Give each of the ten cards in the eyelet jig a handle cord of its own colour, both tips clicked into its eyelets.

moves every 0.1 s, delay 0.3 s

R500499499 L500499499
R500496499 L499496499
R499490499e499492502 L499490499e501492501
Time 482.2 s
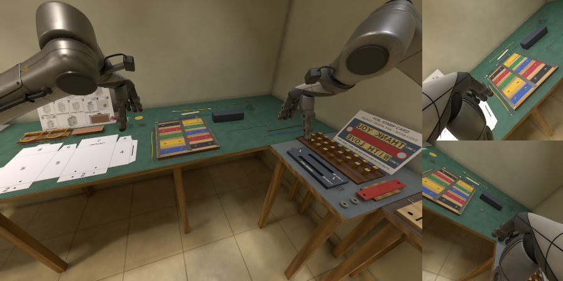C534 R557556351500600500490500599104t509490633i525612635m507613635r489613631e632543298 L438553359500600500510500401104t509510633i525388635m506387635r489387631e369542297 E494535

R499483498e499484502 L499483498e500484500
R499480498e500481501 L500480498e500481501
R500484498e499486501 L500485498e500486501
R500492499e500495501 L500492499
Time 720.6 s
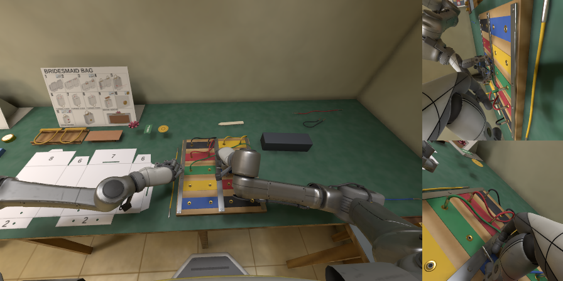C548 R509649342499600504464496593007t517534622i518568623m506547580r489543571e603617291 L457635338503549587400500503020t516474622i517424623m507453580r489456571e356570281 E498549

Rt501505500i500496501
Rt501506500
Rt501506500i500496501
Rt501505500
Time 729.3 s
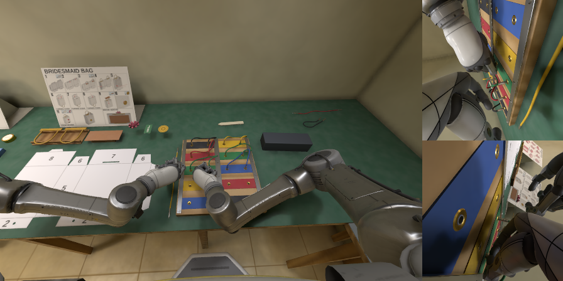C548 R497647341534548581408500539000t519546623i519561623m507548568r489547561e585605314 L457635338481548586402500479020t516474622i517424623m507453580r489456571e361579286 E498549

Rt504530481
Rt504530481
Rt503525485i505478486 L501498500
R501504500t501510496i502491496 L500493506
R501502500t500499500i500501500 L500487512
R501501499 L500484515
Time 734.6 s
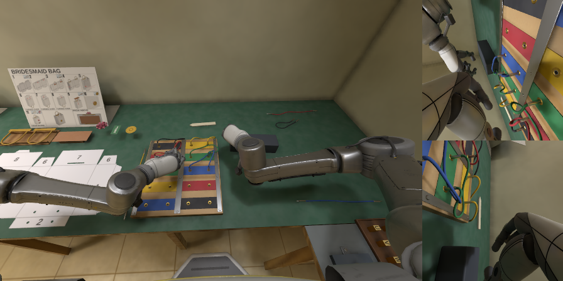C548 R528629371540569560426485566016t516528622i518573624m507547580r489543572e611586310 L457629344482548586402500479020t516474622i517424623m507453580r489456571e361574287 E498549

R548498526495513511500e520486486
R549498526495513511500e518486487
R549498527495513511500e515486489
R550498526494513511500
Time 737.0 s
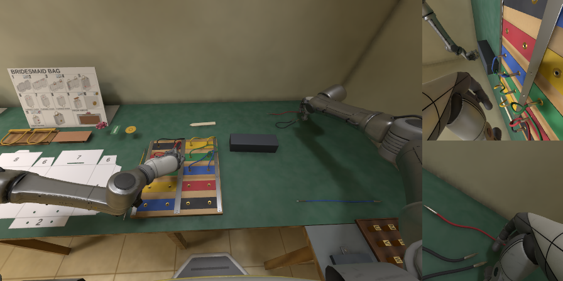C548 R622644424501600503513497599016t516528622i518573624m507547580r489543572e618572311 L457629344481548586402500479020t516474622i517424623m507453580r489456571e360574287 E498549

R498499498
hold
hold
R499498499
hold
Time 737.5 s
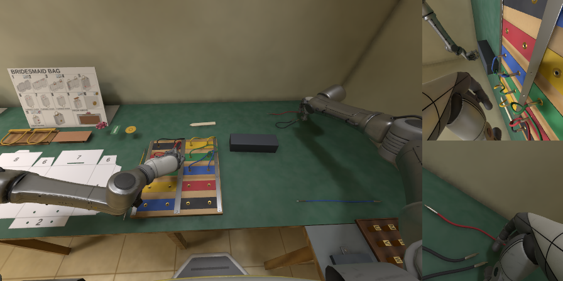C548 R622644424501600503513497599016t516528622i518573624m507547580r489543572e618572310 L457629344481548586402500479020t516474622i517424623m507453580r489456571e360574287 E498549

R499502499t500503500i500497499
R499508500t500504499i500494498m500500499r500500499
R500514501t500501500i500498500m500500499
R499517501t500502500i500499500
R500516500t500508499i501493498m500500498r500500498e486508508
R499514499t500500501i500500501m500500501r500500501
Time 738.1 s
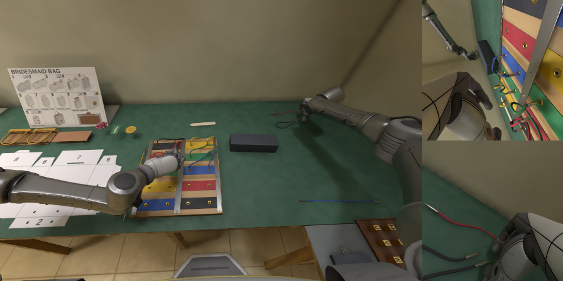C548 R622647424501600503513497599011t516531622i518570623m507547580r489543571e617573311 L457629344481548586402500479020t516474622i517424623m507453580r489456571e360574287 E498549

R500509499501500500500t500499501i500501501r500500501
R499507498
R499503499
R499502498t500499500
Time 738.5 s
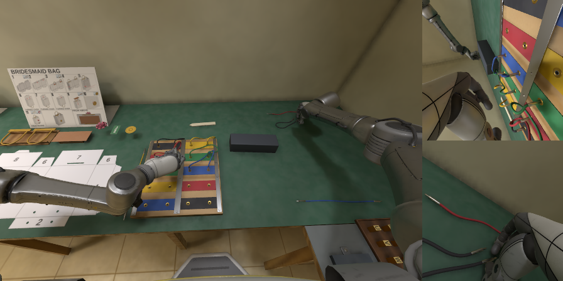C548 R622654425500600503513497599007t517534622i518568623m507547579r489543571e612576313 L457629344481548586402500479020t516474622i517424623m507453580r489456571e360574287 E498549

Ri500501500
hold
Ri499501500
Rt500502501i500497501
Rt500504501i500496501
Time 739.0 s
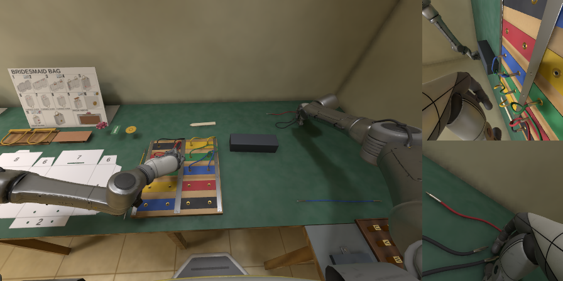C548 R622655425500600504513496599010t517532622i518569623m507547580r489543571e611577314 L457629344481548586402500479020t516474622i517424623m507453580r489456571e361574287 E498549

hold
Rt501505500i501495500
Rt501505500i501495500
Rt501505500i501495500
Rt501505500i500495500
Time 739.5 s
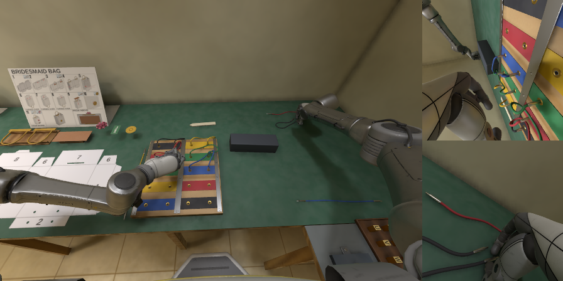C548 R622655425500600504513496599004t517536622i518566624m507547580r489543571e611577314 L457629344481548586402500479020t516474622i517424623m507453580r489456571e361574287 E498549

Rt501505500i500495500
Rt501505500
Rt500501499i500499499
Rt500503498i501496498m500500498r500500498
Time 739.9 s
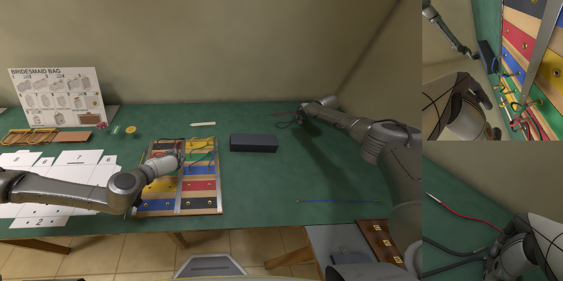C548 R622655425500600504513496599000t518542622i519561623m507547580r489543571e611577314 L457629344481548586402500479020t516474622i517424623m507453580r489456571e361574287 E498549

Rt500503498m500500497r500500497
Rt500504499m500500496r500500497
Rt500504499m500500497r500500497
Rt500504499i500496499m500500497r500501497
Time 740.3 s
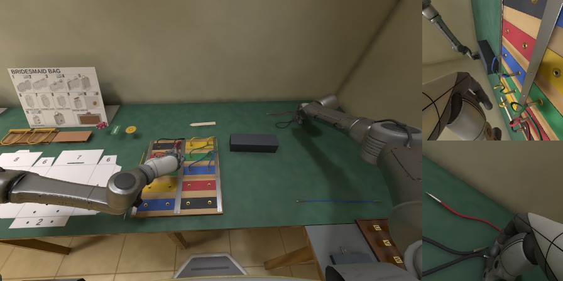C548 R622655425500600504513496599000t518543621i519560623m507547579r489543570e611578314 L457629344481548586402500479020t516474622i517424623m507453580r489456571e360574287 E498549

Rt500503499
Rt500503499m500500498
hold
hold
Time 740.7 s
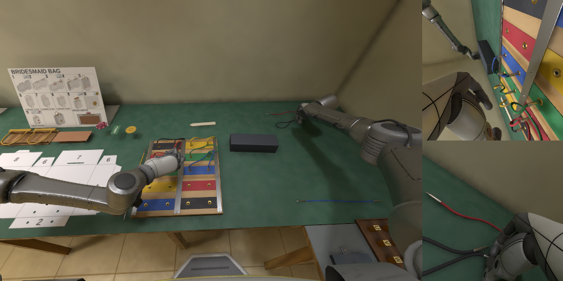C548 R622655425500600504513496599000t519543622i519560623m507547575r489544566e611578314 L457629344481548586402500479020t516474622i517424623m507453580r489456571e361574287 E498549

hold
hold
hold
hold
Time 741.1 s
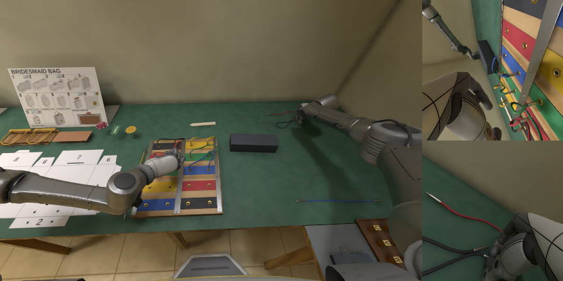C548 R622655425500600504513496599000t519543622i519560623m507547574r489544566e611577314 L457629344481548586402500479020t516474622i517424623m507453580r489456571e361574287 E498549

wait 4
R500493498
R499483497
R498471494
R497464490500501500500t500505499i501495498m500501499r500500499
R495458484500502501500t500506498i501494497m500501498r500501498
R493454480500502501500t500507498i501493497r500501498
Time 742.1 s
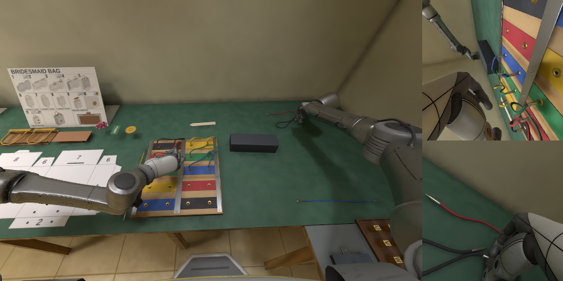C548 R622651424500600504513496599000t518543622i519560623m507547574r489544566e615574311 L457629344481548586402500479020t516474622i517424623m507453580r489456571e360574287 E498549

R492452478499502500500t500508497i501492496m500500498r500501498e524470482
R492452478499502500500t500509496i502491496m500500498r500501498e520470485
R492452479499503501500t500510496m500500497r500501498e517472484
R492452479500503501500t500510496m500501498r500501498e515474485
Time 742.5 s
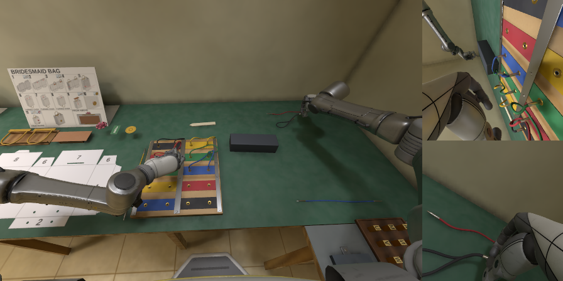C548 R620636419500600504515496599000t518543622i519559623m507548572r489545564e625567305 L457629344481548586402500479020t516474622i517424623m507453580r489456571e360574287 E498549

R491451479t500510496i501491495m500501498e513473485
R491452478499502500500t500510496
R491452476499503500500t500510496r500500499
R490454474499503501500t500510495
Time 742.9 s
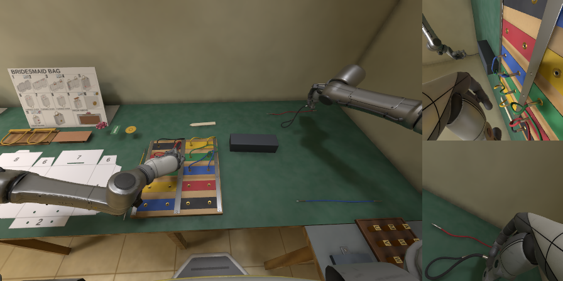C548 R617617411501600504519496598000t518544622i520559624m507548569r489547561e633555297 L457629344481548586402500479020t516474622i517424623m507453580r489456571e360574287 E498549

R488458469499503501500t500510495
R487462465499503500500t500510495
R486467461499503500500t500510496
R484472458499503501500t500510496
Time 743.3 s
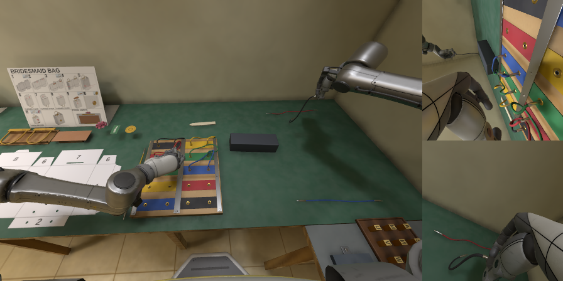C548 R613595400500600504523496597000t518543623i519559623m507549568r489547560e640541288 L457628344481548586402500479020t516474622i517424623m507453580r489456571e360573287 E498549

R485479454499504501500t500510496e508479475
R488487453499504500500t500510495
R500503457499504500500t500510495
R513520464499503501500t500510495
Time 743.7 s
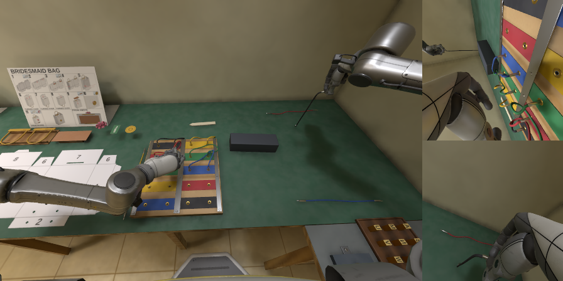C548 R607583384501600504528495596000t518543623i519559623m507549568r489547560e644532276 L457628344481548586402500479020t516474622i517424623m507453580r489456571e360573287 E498549

R524532478499503501500t500510496
R529537490t500510496
R531540496499501500500t500510496
R531540498499501500500t500510495
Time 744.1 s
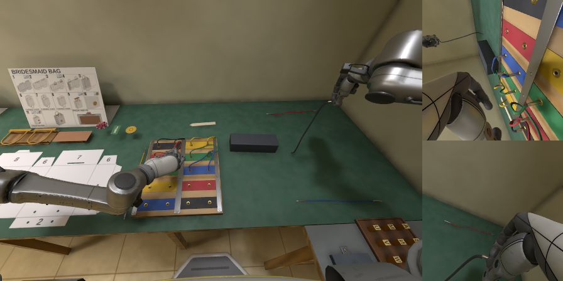C548 R608585369501600504533495594000t518543622i519559623m507549568r489547560e647529266 L457629344481548586402500479020t516474622i517424623m507453580r489456571e361574288 E498549

R531540497500502500500t500510495
R531539497t500510496
R531539497t500510496
R530540497500501500500t500510496
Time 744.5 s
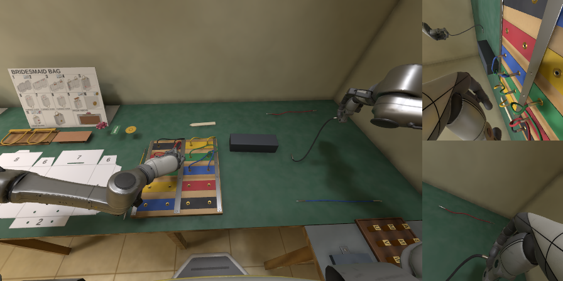C548 R620601367501600503535497594000t518543623i519559623m507549568r489547560e648531262 L457629344481548586402500479020t516474622i517424623m507453580r489456571e360574287 E498549

R530540498500502500500t500510495
R531539498501502499500t500510495e501518505
R531539497501502499500t500510495e500518507
R531538497t500510496
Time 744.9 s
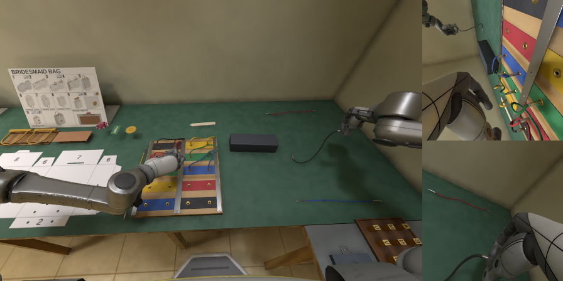C548 R633619366500600503537497593000t518543623i519559623m507549568r489547560e649536261 L457629344481548586402500479020t516474622i517424623m507453580r489456571e360574288 E498549

R530538498501501500500t500510496
R529537498501502500500t500510496
R526534498t500510496
R522528498t500510495
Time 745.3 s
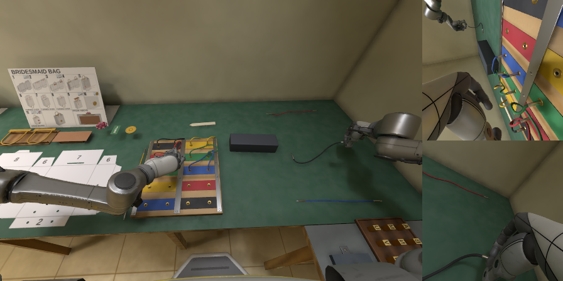C548 R647636365501600503539497592000t518543622i519559623m507549568r489547560e649543263 L457629344481548586402500479020t516474622i517424623m507453580r489456571e360574288 E498549

R516521498t500510495
R511514499t500510495
R506507499t500510496i502491496
Rt500510496
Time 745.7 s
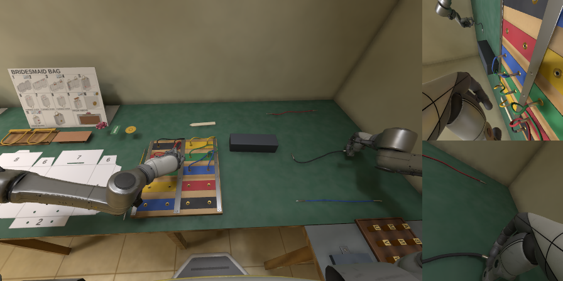C548 R658650365500600503540497592000t518543623i519559623m507549568r489547560e649553265 L456629344481548586402499479020t516474622i517424623m507453580r489456571e360574287 E498549

Rt500510496
Rt500510496
Rt500510496
Rt500510496
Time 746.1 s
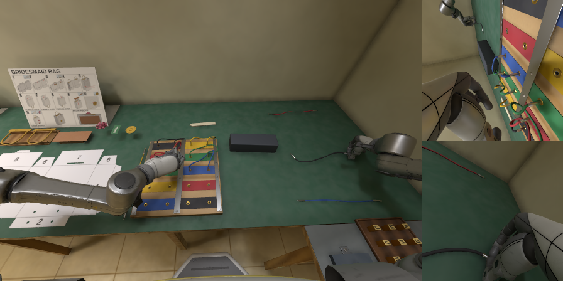C548 R662654365501600504540496591000t519544622i520559624m507549568r489547560e649557265 L456629344481548586402500479020t516474622i517424623m507453580r489456571e360574288 E498549

Rt500510496
Rt500510496
Rt500506497i501494497
R498499499499500499500t500501500i500499500
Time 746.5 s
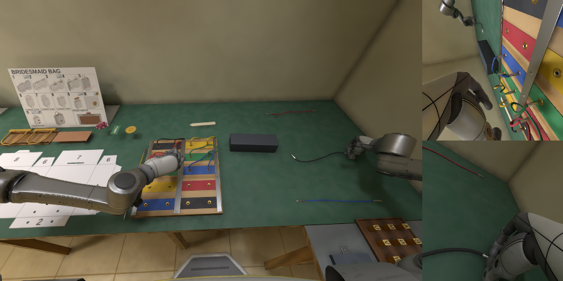C548 R662654365501600504540496591000t519544622i520559624m507549568r489547560e649557265 L457629344481548586402500479020t516474622i517424623m507453580r489456571e360574288 E498549

Rt500499500i500501500
R498499500
Rt500499500i500501500
R499498499t500498500i500502500
R499495499t499495500i499505500
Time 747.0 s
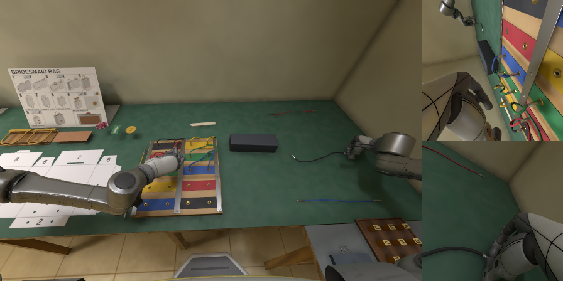C548 R661654365501600503540497591000t518543622i520560624m507549568r489547560e648556266 L457629344481548586402499479020t516474622i517424623m507453580r489456571e360574288 E498549

R499491499t499491500i499508500m500499505r500498504
R499486499t498490500i498510500m500499506r500499505
R500481499t498489500i498510500m500500506r500499507
R499479499t498491500i498508500m500500506r500499506
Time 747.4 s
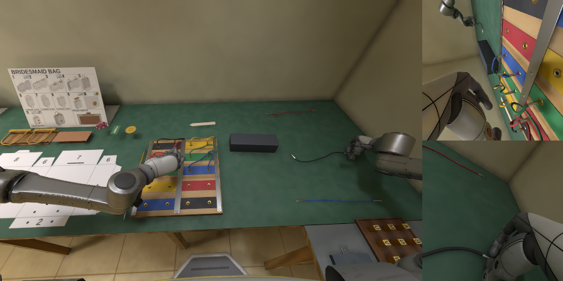C548 R661654365501600503540497591001t518539622i520564624m507549568r489547560e648555265 L456629344481548586402499479020t516474622i517424623m507453580r489456571e360574288 E498549

R499479499i499504500m500499506r500499505
R499483499r500499504
R499490499r500499502
Rm500500501
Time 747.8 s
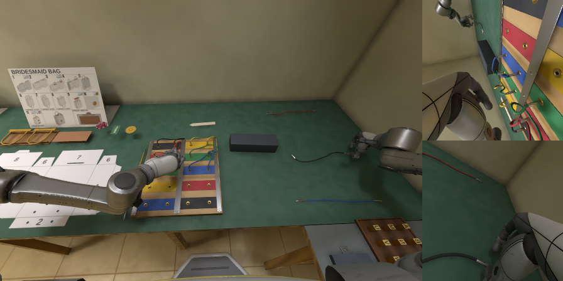C548 R661647365501600503540497591019t516527622i517575624m507548576r489544568e649550264 L456629344481548586402499479020t516474622i517424623m507453580r489456571e360574288 E498549

hold
hold
R498485500 L504499511501501500500t500502500i500498500
R495473503 L509498524
R484471514501500499500 L515497535501502500500i500499500
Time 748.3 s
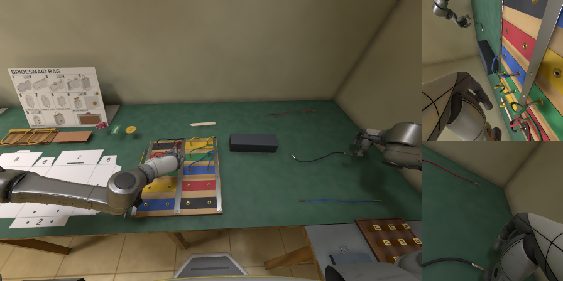C548 R661643365501600503540497591020t516525622i517576624m507547580r489543571e649548264 L456629344481548586402499479020t516474622i517424623m507453580r489456571e360574288 E498549

R472479526501499499500 L521497538502503500500e520498527
R464488535502499499500 L529497534503504500500e525501529
R461494538502499499500 L537496527503505500500e528505529
R459497539502499499500e488518534 L543495515504506500500e531509527
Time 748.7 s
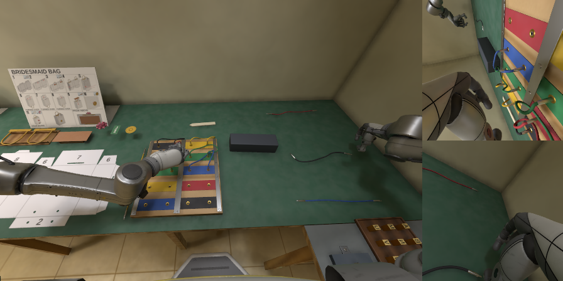C548 R659635368502600503540496591020t516525622i517576624m507547580r489543571e649544264 L460629354483547586402499480023t515476622i517422623m507453580r489456571e364574293 E498549

R459497539502498499500 L546494504504507500500e531511524
R459496539502498499500 L545494496504507500500e531511521
R459497538502499499500 L542495492504506500500e530510519
R459496538503499499500 L535496492503505500500
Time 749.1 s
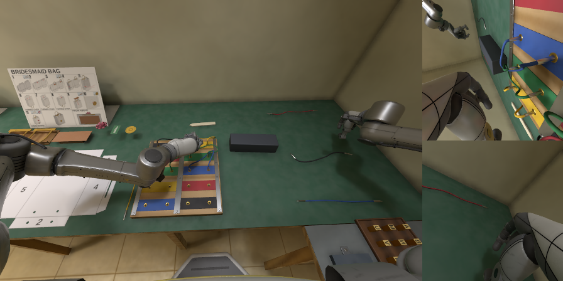C548 R641633385503600506539493592020t516525622i517576624m507547580r489543571e644552278 L478627365489542590401500488023t515476622i517422623m507453580r489456571e378577306 E498549

R459497538503499499500 L527497493502504500500
R459497538503499499500 L514498495
R459497539502499499500
R458497539502498499500
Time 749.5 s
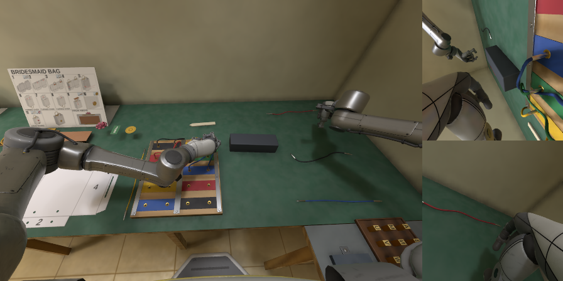C548 R626632400504600508537491593020t516525622i517576624m507547580r489543571e638557289 L493625363496539592400500495023t515476622i517422623m507453580r489456571e387580312 E498549

R459498538503498499500e463512538 L499499499
R460502537503499499500
R462507537503499499500
R466518532502499499500
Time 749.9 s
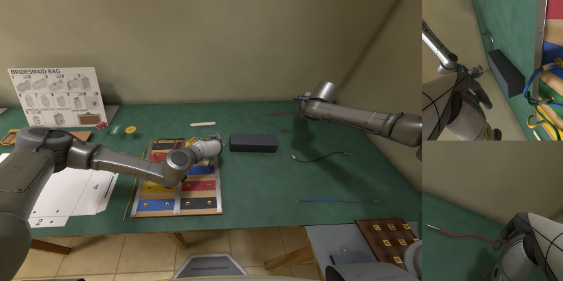C548 R610631417504599511535489593020t516525622i517576624m507547580r489543571e626564304 L497625362497538593400500497023t515476622i517422623m507453580r489456571e390581313 E498549

R471525527502499499500
R479527518
R487522511
R494512504
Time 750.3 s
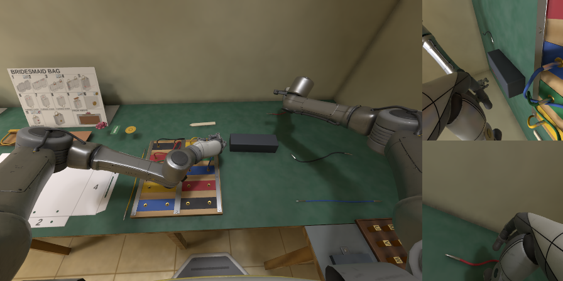C548 R594635433505599513533486593020t516525622i517576624m507547580r489543571e609570318 L497625362497538593400500497023t515476622i517422623m507453580r489456571e390581313 E498549

hold
hold
R501499499
hold
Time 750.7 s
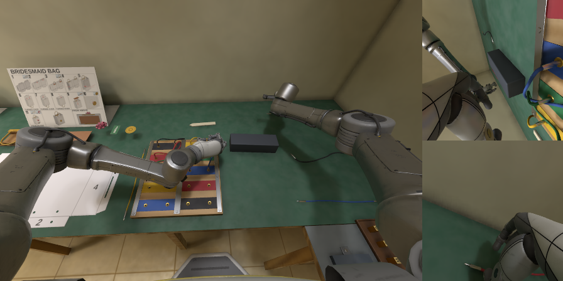C548 R588644439505599514533485593020t516525622i517576624m507547580r489543571e597577322 L497625362497538593400500497023t515476622i517422623m507453580r489456571e391581313 E498549

hold
hold
hold
R500498497 L499499499
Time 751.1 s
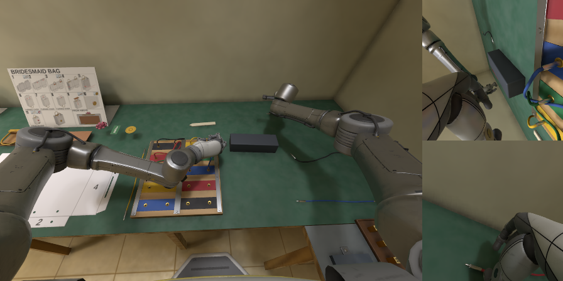C548 R588645439505599514533485593020t516525622i517576624m507547580r489543571e597577323 L497625362497538593400500497023t515476622i517422623m507453580r489456571e390581313 E498549

hold
R500498498
L499499499
hold
hold
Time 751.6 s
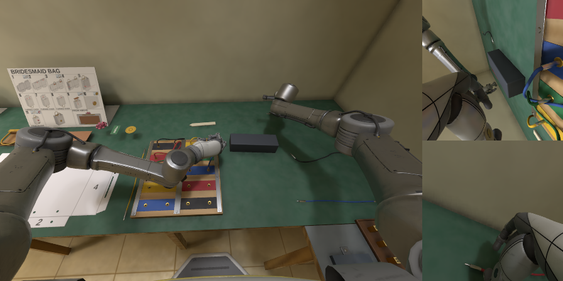C548 R588644439505599515533485593020t516525622i517576624m507547580r489543571e597577322 L497625362497538593400500497023t515476622i517422623m507453580r489456571e390581313 E498549

R499505498t501504500i501496500
R498512498501501500500t501505500i501495500
R497516499t501505500i501495500
R496516499t501505500i500495500
R497514499t501505500i500495500
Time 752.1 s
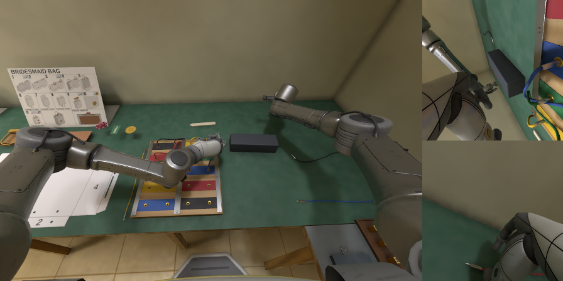C548 R588647439505599515533484593015t516528622i518573624m507547580r489543571e596579322 L497625362497538593400500497023t515476622i517422623m507453580r489456571e390581313 E498549

R499512498t501505500i500495500
R500508498t501505500i501495500
R500505498500501500500t501505500i501495500
R499503498t501504500i501495500
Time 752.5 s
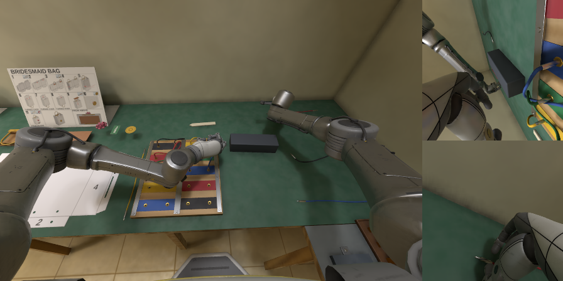C548 R587653439505599515534484593008t517533622i518568624m507547580r489543571e593582323 L497625362497538593400500497023t515476622i517422623m507453580r489456571e390581313 E498549

Rt500504501i500495500
Rt500504501i500495500
Ri500494500
Rt500504500i500498499
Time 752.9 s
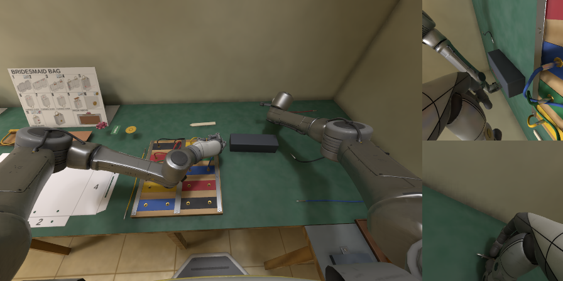C548 R587655439505599515534484593000t518539622i519562624m507547580r489543571e591584323 L497625362497538593400500497023t515476622i517422623m507453580r489456571e390581313 E498549

Rt500502499i501497498
Rt500504498i501495497m500500498r500500498
Rm500500497r500500497
Rt500504499m500500496r500500497
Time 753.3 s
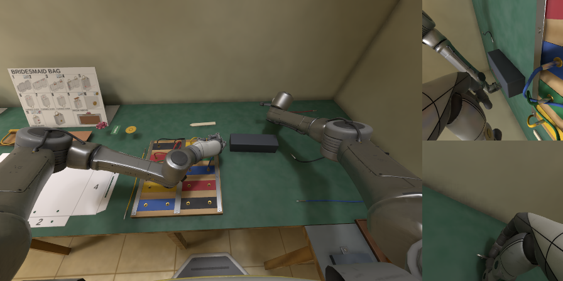C548 R587655439505599515534484593000t518542622i519559624m507547580r489543571e590584323 L497625363497538593400500497023t515476622i517422623m507453580r489456571e390581313 E498549

Rm500500497r500501497
Rt500505499m500500497
Ri501495498m500500497r500501498
Rt500506498i501494497m500500497r500501498
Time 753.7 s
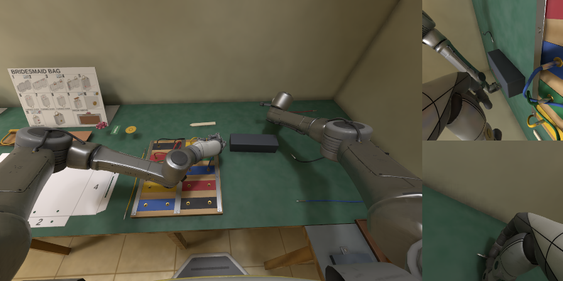C548 R587655439505599515534484593000t518541622i519558624m507547575r489544567e590584323 L497625363497538593400500497023t515476622i517422623m507453580r489456571e390581313 E498549

hold
Rt500507498i501493496m500501498r500501497
Rt501508498i502492496m500501498
Rt501509497m500501498
R500498498t501510497i502491495
R500494498t501510497i501490495m500499500e500495502
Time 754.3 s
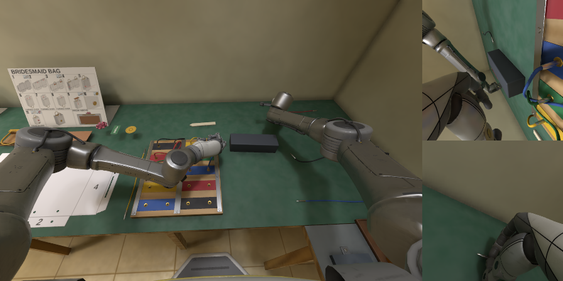C548 R587655439505599515534484593000t518541621i519558624m507548572r489546564e590584323 L497625363497538593400500497023t515476622i517422623m507453580r489456571e390581313 E498549

R499490498t501511496i501489494
R499487498t501512495i502488493
R499488498t502513494i503487493
R500491498t502514494
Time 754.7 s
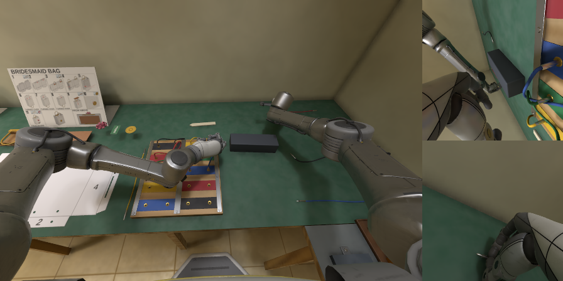C548 R587654439505599515534484593000t518542622i520558624m507548570r489546563e591583323 L497625362497538592400500497023t515476622i517422623m507453580r489456571e390581313 E498549

R499495498t502515493i503486492
Rt502516493m499501499
Rt502517492i503485491r500500499
Rt502517492m500501499
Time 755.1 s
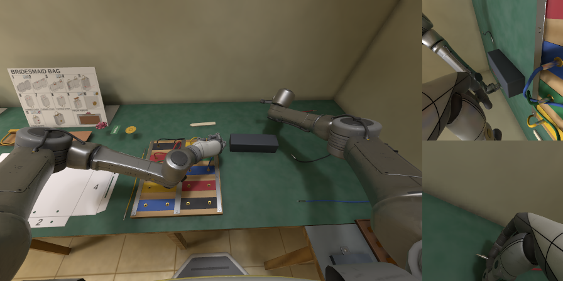C548 R587650439505599515534484592000t518542622i519557624m507547571r489546563e594581323 L497625362497538593400500497023t515476622i517422623m507453580r489456571e390581313 E498549

R500497498t502517492i503484491m500500499r500501499
R499491498t502515493i502486492m500500498r500501499
R499483498500500499500t502514494i502487493
R498476497500499499500t502513494i501489493r500500499
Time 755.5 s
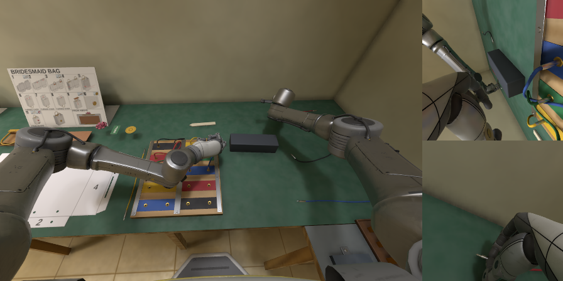C548 R587650439505599515534484593000t518542622i520557624m507548570r489546562e594580323 L497625362497538593400500497023t515476622i517422623m507453580r489456571e390581313 E498549

R496471495500497499500t502512495i501489494
R493466494500495498500t502512495i502490495e513480500
R491462493499494497500t502511495e513476499
R489457492499493497500t502511495i502491495e513474500
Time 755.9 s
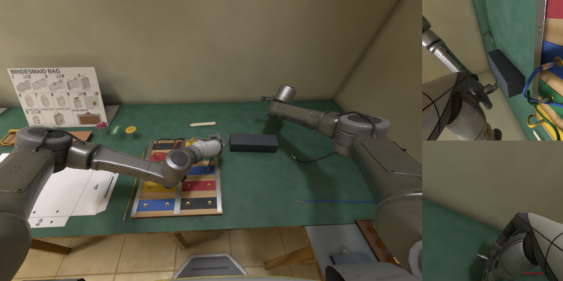C548 R587644439506599515534484593000t518542623i519557624m507548568r489547561e597577322 L497625362497538593400500497023t515476622i517422623m507453580r489456571e390581313 E498549

R488454490499492496500t502511495e513473499
R487449490499491496500e512470498
R486446489499491496500t502511495e510470498
R486444489499490495500t502511495e508469498
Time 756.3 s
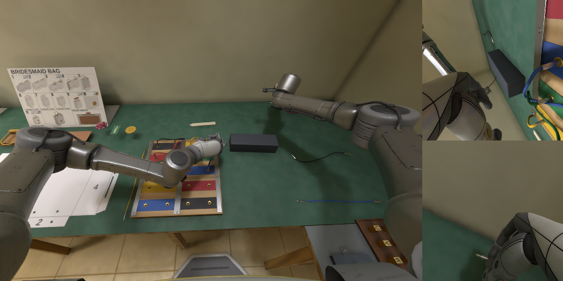C548 R583627436509598516524483596000t518542623i520557624m507548568r489547560e607564321 L497625362497538593400500497023t515476622i517422623m507453580r489456571e390580313 E498549

R486444489499490495500t502511495e506469498
R485444489499490495500e504467499
R484445488499490495500e503468498
R480447485499489495500e501469498
